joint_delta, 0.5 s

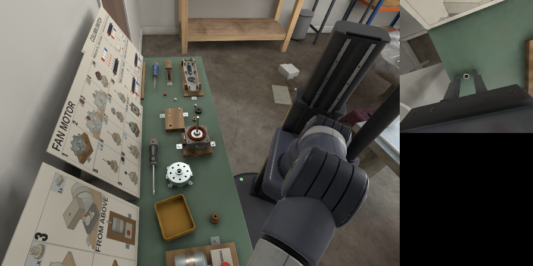R joints 15 65 40 0 75 47, 671 -165 16, 0 0 -100, -88 -47 0, 30. Torso joints 442. Base. Camera 592 -210 652, -63 -20 -75, -36 93 5

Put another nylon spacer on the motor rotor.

R500500499500501500470 B500500500
